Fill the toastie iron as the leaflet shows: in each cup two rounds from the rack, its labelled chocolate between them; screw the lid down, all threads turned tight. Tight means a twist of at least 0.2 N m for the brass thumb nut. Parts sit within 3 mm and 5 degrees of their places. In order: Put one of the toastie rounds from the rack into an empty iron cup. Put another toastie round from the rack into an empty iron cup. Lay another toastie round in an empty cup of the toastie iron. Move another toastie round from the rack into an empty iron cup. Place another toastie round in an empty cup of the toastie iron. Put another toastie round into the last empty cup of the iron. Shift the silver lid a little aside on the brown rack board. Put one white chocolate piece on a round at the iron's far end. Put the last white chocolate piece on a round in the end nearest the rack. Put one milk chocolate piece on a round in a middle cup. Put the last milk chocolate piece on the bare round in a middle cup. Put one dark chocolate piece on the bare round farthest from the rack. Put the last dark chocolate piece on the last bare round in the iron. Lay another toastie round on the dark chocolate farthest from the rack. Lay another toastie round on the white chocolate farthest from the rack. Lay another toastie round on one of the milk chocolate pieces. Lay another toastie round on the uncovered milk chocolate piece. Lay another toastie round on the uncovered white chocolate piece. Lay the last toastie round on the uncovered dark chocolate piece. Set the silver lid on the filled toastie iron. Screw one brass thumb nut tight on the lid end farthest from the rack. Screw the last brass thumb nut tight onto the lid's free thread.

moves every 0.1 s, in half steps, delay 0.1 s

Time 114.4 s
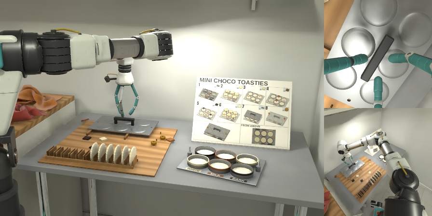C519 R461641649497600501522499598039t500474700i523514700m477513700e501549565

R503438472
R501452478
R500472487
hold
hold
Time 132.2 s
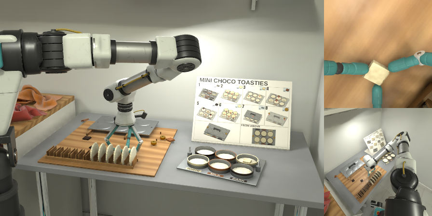C519 R469668584500600500486500401031t500479666i521511667m480510667e521549524

R501450496500502500500
R519432491500514500500e509492447
R540420483500532500500e511488421
R574434470500556500500e509490400
R601458461500576500500e507488386
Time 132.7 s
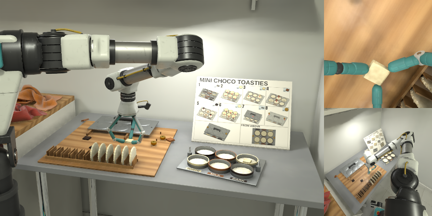C519 R475655582500600500470500405031t500479666i521511667m480510667e523547511

R621482455498590499500e502492390
R629492454498596499500
R630496452498596499500
R631498450500596497500t500501500i493499497e490494416
R630498452500596497500e489500424
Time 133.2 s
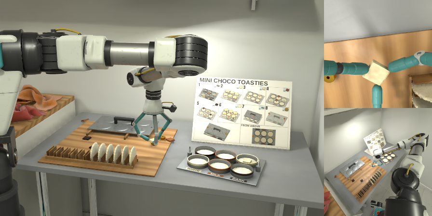C519 R503653572500600500415500447031t500479666i521511667m480510667e522544489

R629498454501598498500e488506436
R629498454501598498500e488506446
R629500454501596498500e489510457
R619514457498588499500e493512472
R603530462498576499500
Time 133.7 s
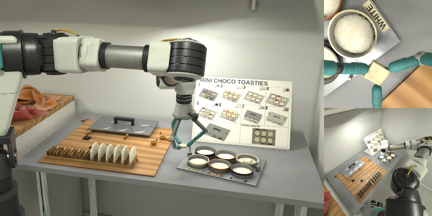C519 R528653563500600500401500510032t500479666i520511667m480510667e519545478

R572542474498552499500m507499497
R538544486500530497500
R514530495501512498500
hold
hold
